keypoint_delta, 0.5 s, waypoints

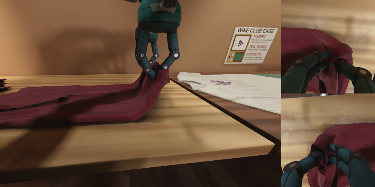R 36 37 239, -2 100 0, -100 -2 -9, 1, tips 0 -13 145, 12 4 147, -12 5 147. L 20 37 418, -2 100 0, 100 2 9, 0, tips 0 12 145, 12 -5 147, -12 -6 147. Base. Head 15 22. Camera 152, 0 37 93, 100 0 0

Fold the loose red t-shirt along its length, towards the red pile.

R488491499499500499508501500t500528485i500478488m500478487 L488491500500500499509501500t500472484i500522487m500522488 B500500500
